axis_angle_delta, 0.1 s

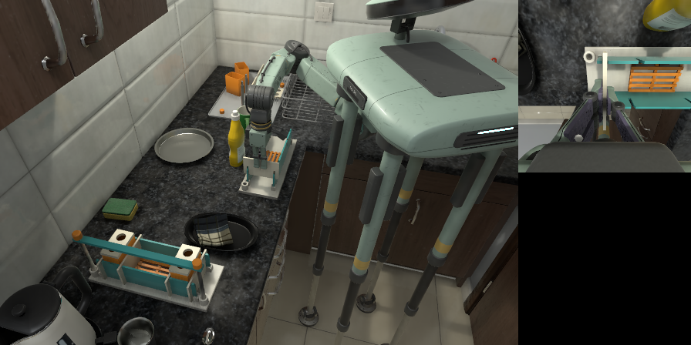R 223 361 116, 0 0 -100, 88 -47 0, 4. Base. Camera -719 579 907, 74 -17 -65, -22 -98 0

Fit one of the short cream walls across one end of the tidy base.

position: 0.0 0.0 -0.6; gripper: 0.0
base: 0.0 0.0 0.0
